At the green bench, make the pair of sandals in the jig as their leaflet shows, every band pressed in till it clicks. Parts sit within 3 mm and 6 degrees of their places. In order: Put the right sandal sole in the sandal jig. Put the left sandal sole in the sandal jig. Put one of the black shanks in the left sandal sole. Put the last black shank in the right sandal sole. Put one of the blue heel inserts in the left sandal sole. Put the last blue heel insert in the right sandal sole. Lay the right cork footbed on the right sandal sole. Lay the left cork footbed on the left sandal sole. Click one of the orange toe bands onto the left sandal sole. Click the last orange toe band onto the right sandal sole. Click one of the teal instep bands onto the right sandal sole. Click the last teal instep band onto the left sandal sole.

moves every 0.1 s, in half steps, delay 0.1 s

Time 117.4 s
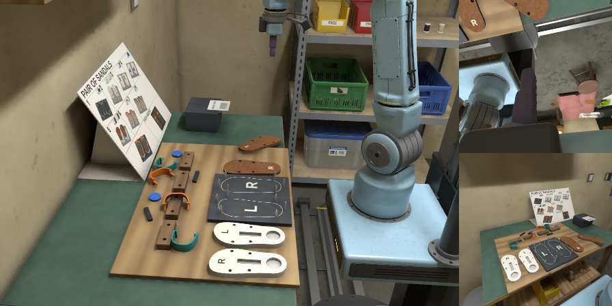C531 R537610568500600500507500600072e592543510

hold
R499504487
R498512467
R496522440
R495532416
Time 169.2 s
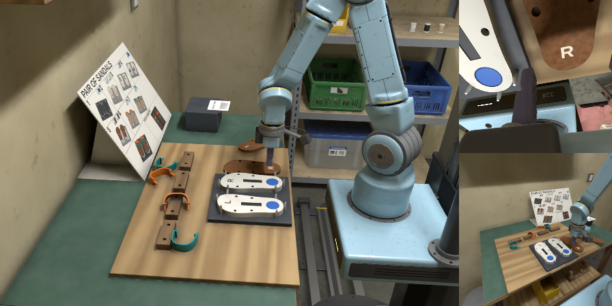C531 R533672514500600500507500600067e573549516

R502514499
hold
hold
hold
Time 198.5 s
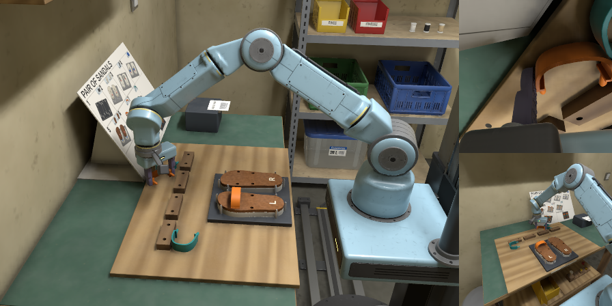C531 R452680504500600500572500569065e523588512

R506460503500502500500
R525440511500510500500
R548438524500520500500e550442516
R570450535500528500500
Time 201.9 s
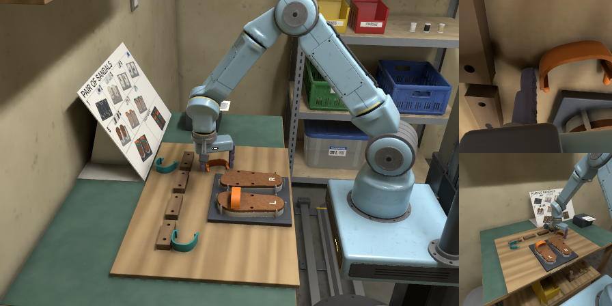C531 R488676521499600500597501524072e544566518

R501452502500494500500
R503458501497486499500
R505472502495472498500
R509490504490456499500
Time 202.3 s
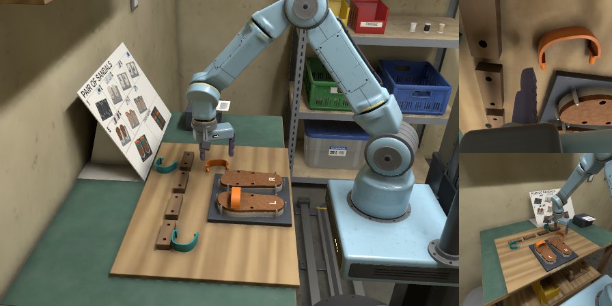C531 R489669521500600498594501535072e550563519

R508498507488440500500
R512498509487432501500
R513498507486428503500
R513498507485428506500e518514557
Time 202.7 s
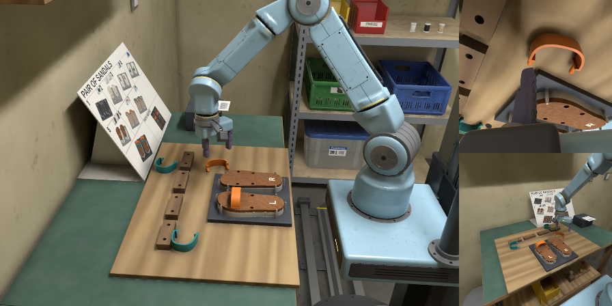C531 R491668522502599489566507574072e553565529

R515498506485430506500
R514498508484430509500
R513498507483430510500
R513498507483430511500
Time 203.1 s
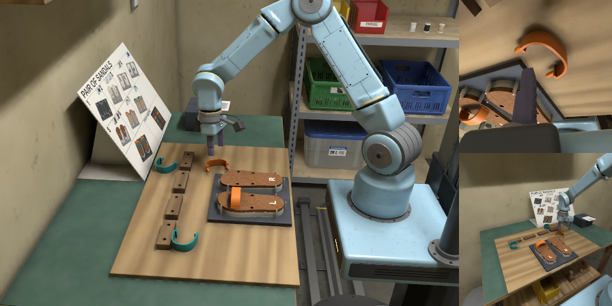C531 R494668524505598479519520596072e556568540

R511498508483430514500
R513498507481430515500e520530557
R514498508482432517500e521532559
R514498508481432520500
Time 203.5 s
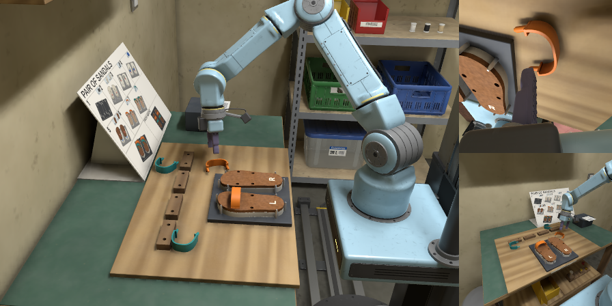C531 R497667525507595469466531589072e561574552

R513498507481434520500
R513498507480434522500
R513498507479434523500
R514498508478434526500
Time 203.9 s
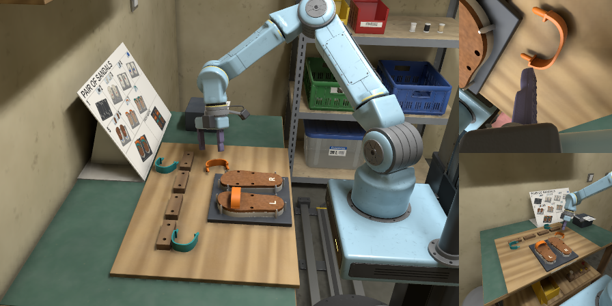C531 R500667527510591459423533555072e565582563

R511498508479436528500
R513496507479438528500
R513498507479440528500e520548544
R513500507480444530500
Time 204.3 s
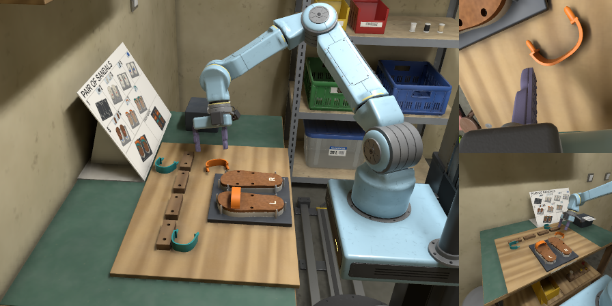C531 R503666528512586450401516504072e569591572

R511502508481452527500
R509506504485460522500
R505514504490474515500
R503518501495488507500
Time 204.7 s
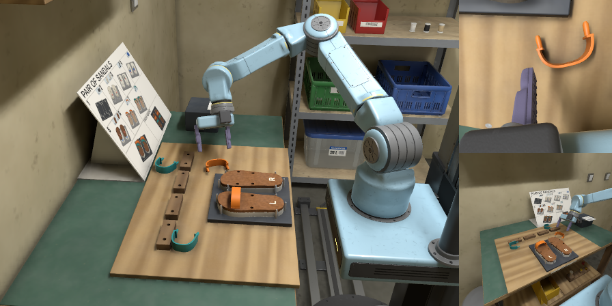C531 R504668529513582445403501477072e572599578

R500514500497496504500
hold
hold
hold
R503516494
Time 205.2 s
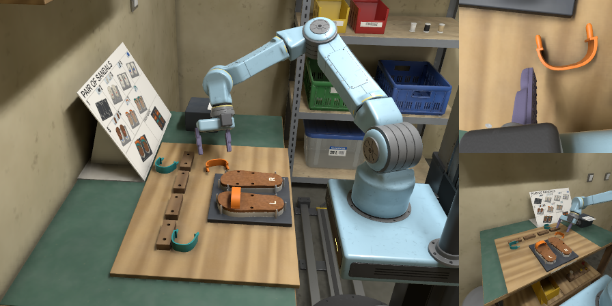C531 R504669529513582444403499477072e572600578

R504532486499500498500
R503534485
R501528486
R500524488
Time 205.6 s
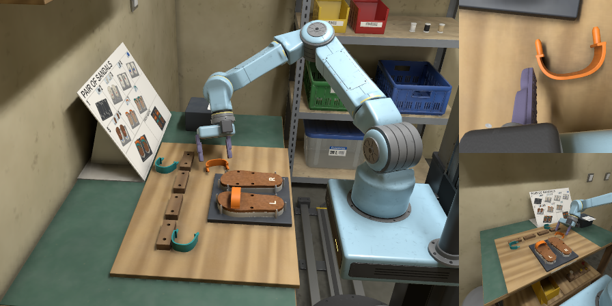C531 R505675527514582444403500477072e570603579

R500520491
R500512496
hold
hold
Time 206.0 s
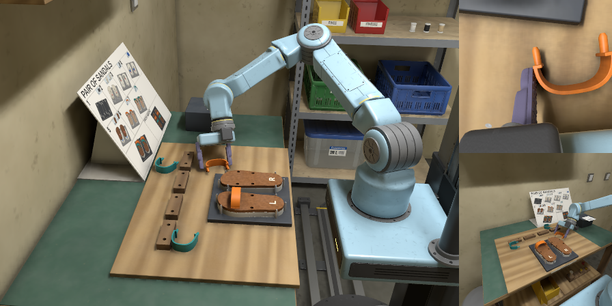C531 R505679525514582444403500477072e569605579

R500500500500500500481
hold
hold
hold
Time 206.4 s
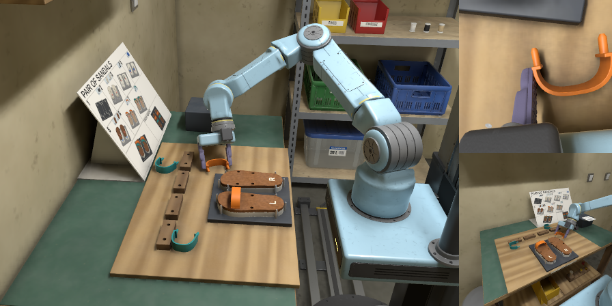C531 R505679525514582444403500477065e569605579

hold
hold
R500480500
R500456500502500499500e510476494
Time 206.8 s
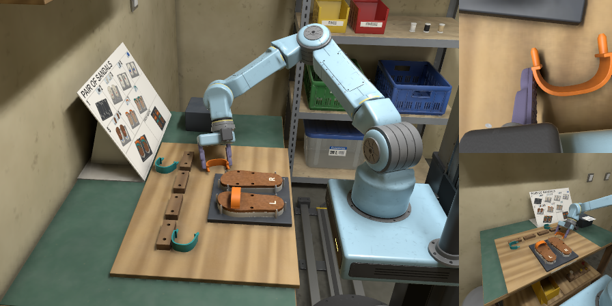C531 R505679525514582444403500477064e569604579

R503434496504504495500
R502424492505508488500
R504432482512520473500
R505448472521530459500
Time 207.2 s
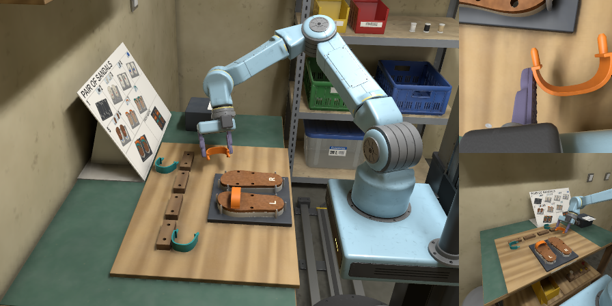C531 R505664524516583446402507482064e570593573

R507468464527536450500
R509480463533540448500
R508488461535542448500e451462433
R508492461538542449500e451470436
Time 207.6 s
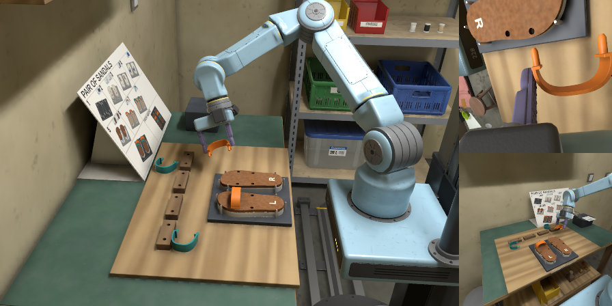C531 R507658516534584457411543515064e560581559

R507492464542542452500e451474433
R506490462545542454500
R508490461548540455500
R508490461549538457500
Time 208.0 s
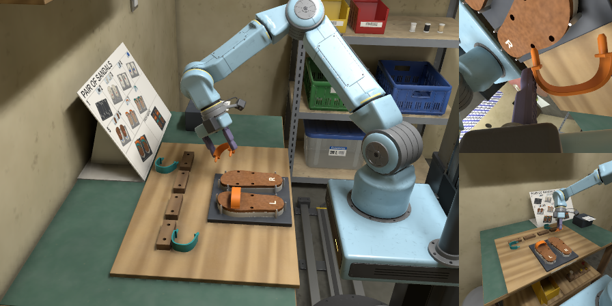C531 R509655507554579471447559561064e550576544

R508492461550538458500
R506490462554538461500
R506490462557534462500
R508492461557532463500e458508441
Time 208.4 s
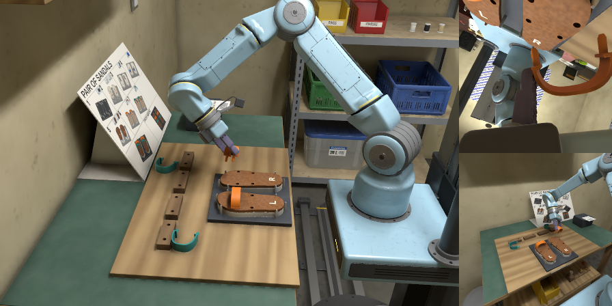C531 R510653500568571481480543588064e540575530

R507500467553528468500e462514452
R505512472547524474500
R503532480534516483500
R502548487523510487500
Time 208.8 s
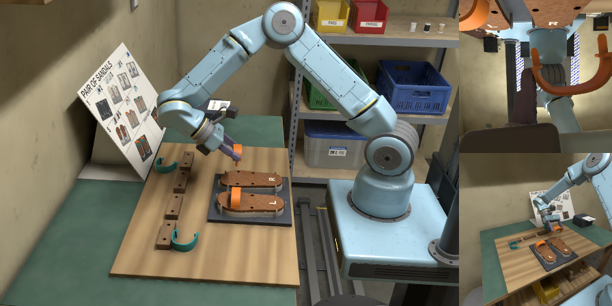C531 R511655493580559491505508600064e532579520

R502544495510504494500
R500532496
R502514499
R500506500
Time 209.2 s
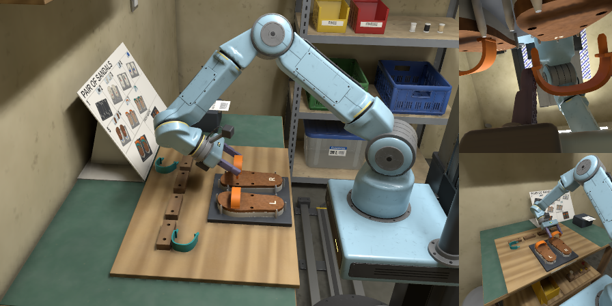C531 R512663492582557493508501600064e529583519

hold
R500500500
hold
hold
R501508502503500501500
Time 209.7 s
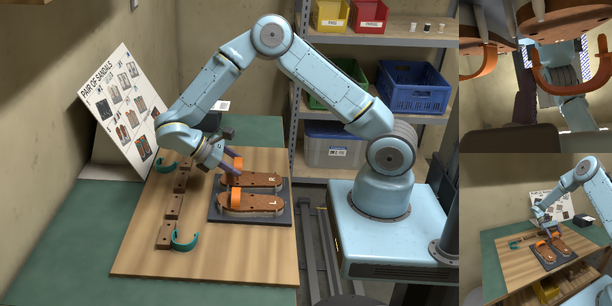C531 R512663492582557493508501600064e529583520

R500516504504498500500
R499516503
R500512500
R502510499
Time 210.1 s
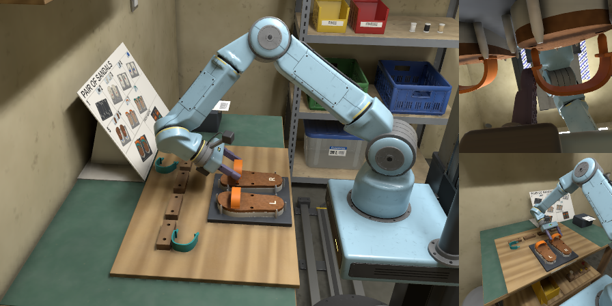C531 R512666492582557495507499600064e527584519

R500512500
R498514501
R500514500
R500510500
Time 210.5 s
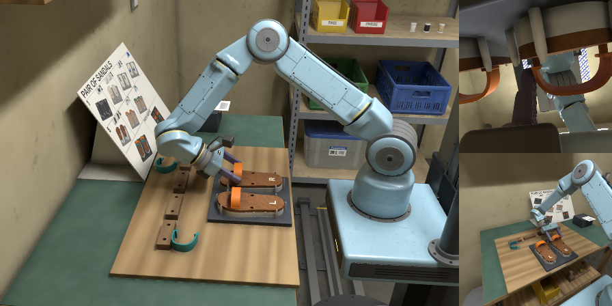C531 R512669492582557495507499600064e526586519

hold
R500500500
hold
hold
R500504500
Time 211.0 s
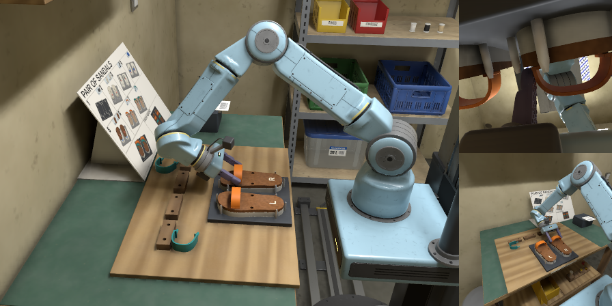C531 R512670492582557495507499600064e526586519

R500508500
R500512500498500501500
R500516500
R500520500
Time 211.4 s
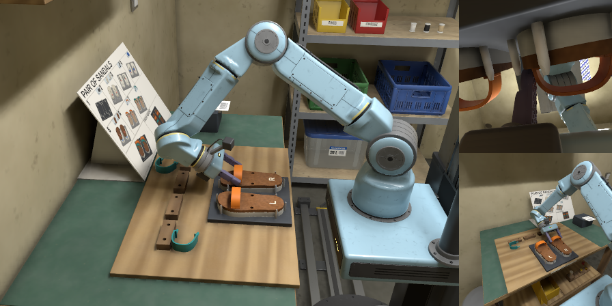C531 R512670492582557495507498600065e525587519

R500520500
R500520500495500503500
hold
hold
R500508500495500503500
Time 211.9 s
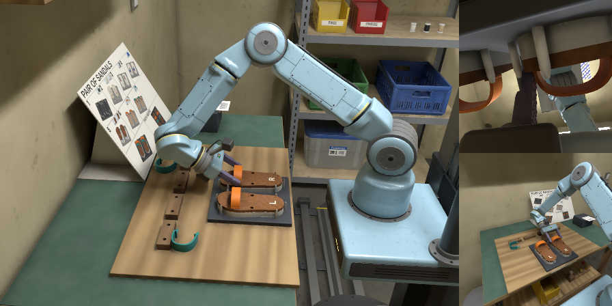C531 R512670492583556495507497600065e525587519

R500500500497500504510
R500498500
hold
R501498502
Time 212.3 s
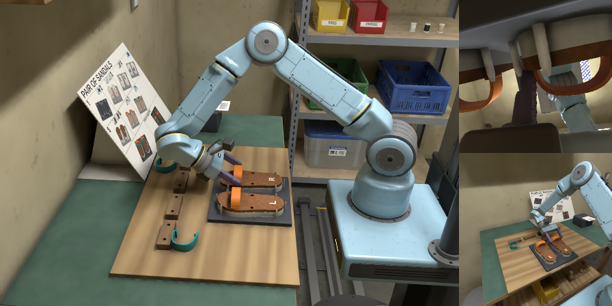C531 R512670492582557495507498600072e526586519

hold
R501500497
R499502494
hold
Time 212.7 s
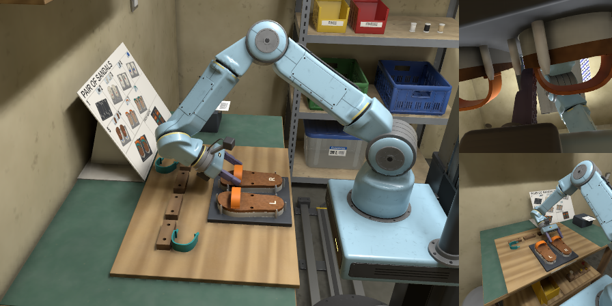C531 R512670492582557495507499600072e526586519

R499500498
Re499504507
hold
hold
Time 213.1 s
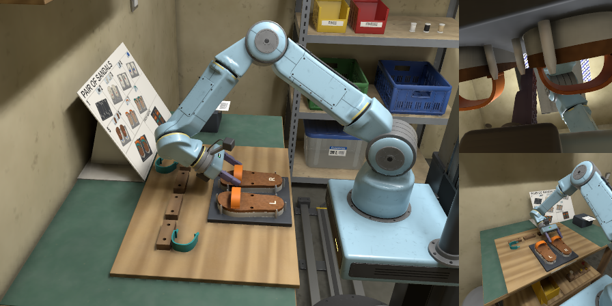C531 R512670491582557495508499600072e526587520

R500480500
R500454500
R500428496
R495418487500500504460
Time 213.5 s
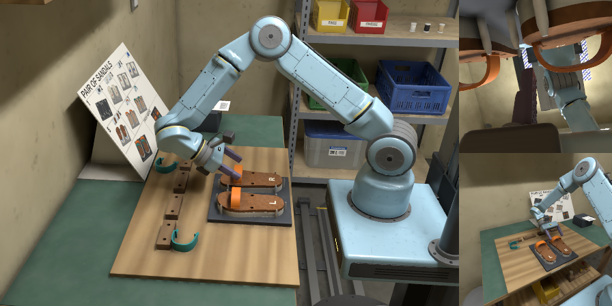C531 R512661491582558495508499600072e529581519

R485424465503502517460
R474444441506502527460
R465470428507502533460
R462488423506504536469e513478461
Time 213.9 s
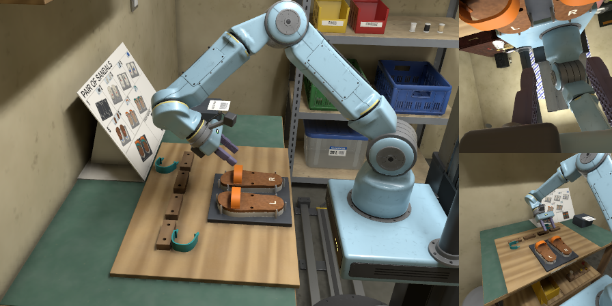C531 R505648478568574496510496599025e536572510

R461496421505506538500e509484463
R460498419504506539500
R461498421504506537500
R460498424504506537500
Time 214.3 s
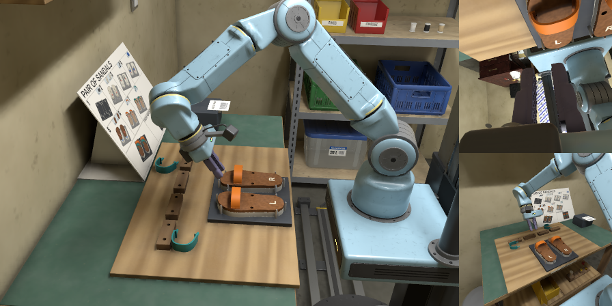C531 R497648463548588497514495599015e537568502

R458498420504506539500
R459498422504506539500
R459496422504506539500
R461500426503506537500
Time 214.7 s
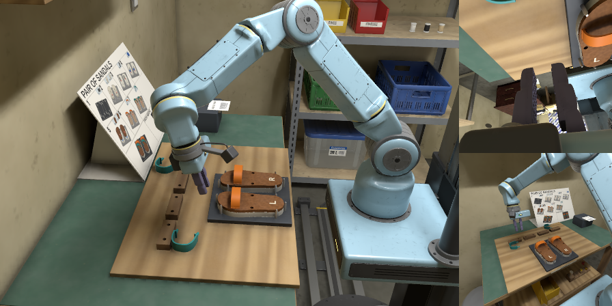C531 R488647446521598499519497598015e539566491

R464518431501506534500
R470538446501504527500e489514467
R480558468503502517500e479520479
R492566486500502509500
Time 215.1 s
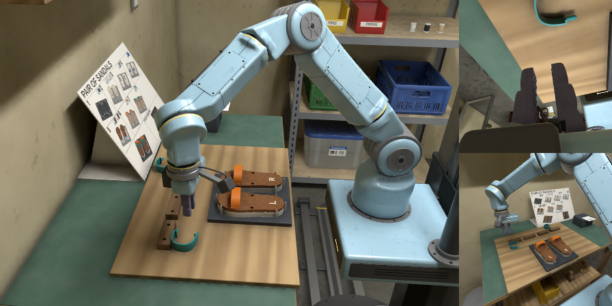C531 R482654434502600500522500597015e537569483

R498566497
R500560500
R498546501
R499532503
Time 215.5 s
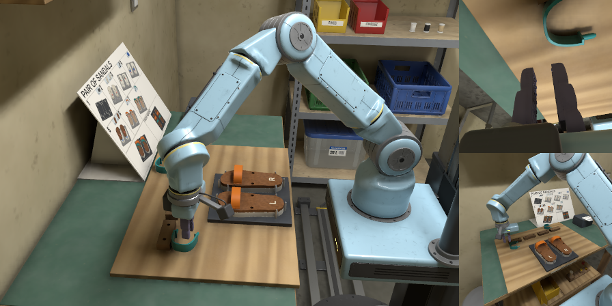C531 R482667434500600500523500597015e533573482

R500516500
hold
R500500500
hold
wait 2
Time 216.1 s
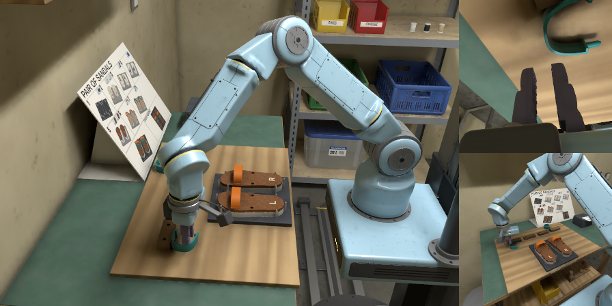C531 R482669434500600500523500597015e532574482

R487512510
R476524518
R475532521
R484534516501500502494
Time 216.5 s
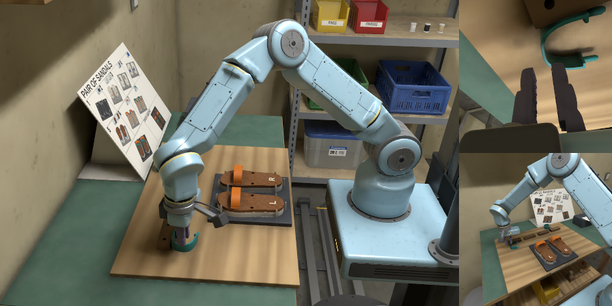C531 R478673437500600500523500597015e529577483

R493530508
R499526503500500500500
R501514502
hold
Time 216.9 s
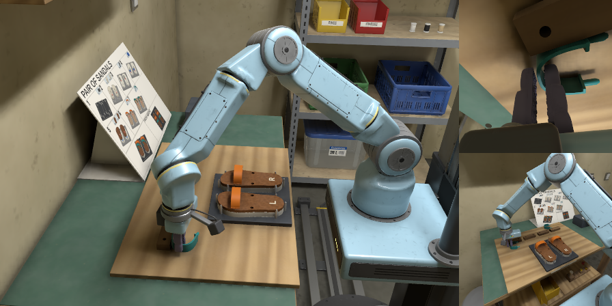C531 R477678438500600500523500597009e527580482

hold
R500500500500500500491
hold
hold
hold
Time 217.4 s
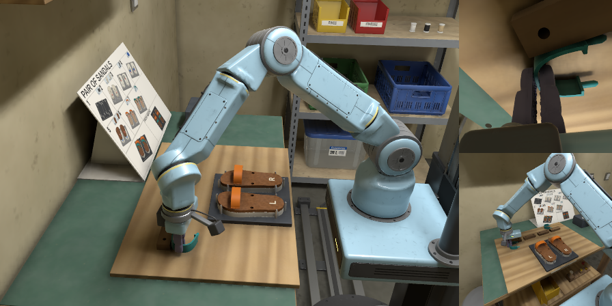C531 R477678438500600500523500597004e527579483

hold
hold
hold
hold
R502484499
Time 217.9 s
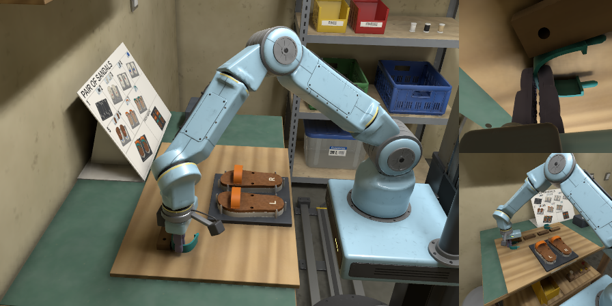C531 R477678438500600500523500597003e527579482

R506470499
R525468495
R543478490e524474505
R549490489500498500500
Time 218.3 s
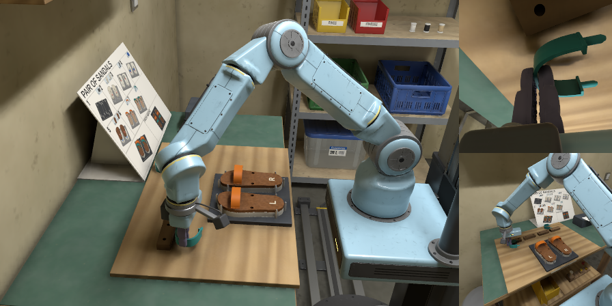C531 R482672437499600500523500597003e531575483

R545500491
R530510492
R514516497
R502518499
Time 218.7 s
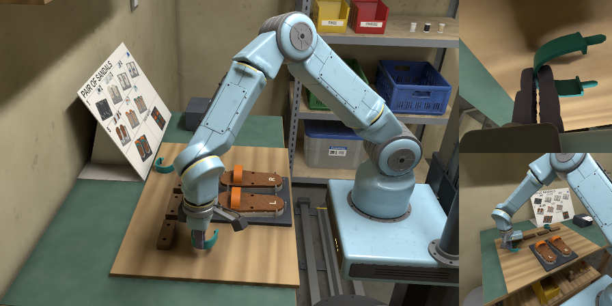C531 R489674436500600500522500597003e534572482

R500516500
R500514500
R500512500
R500508500
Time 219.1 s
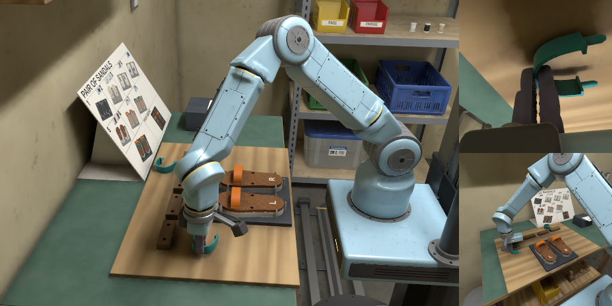C531 R489677435500600500522500597003e532574482

R500506500
hold
hold
hold
R500500500500500500510
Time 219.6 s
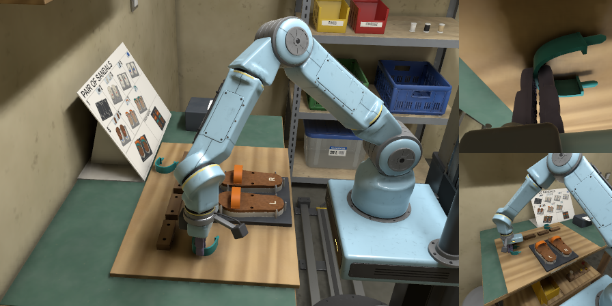C531 R489678435500600500522500597003e532574482

R500500500500500500509
hold
hold
R499500498
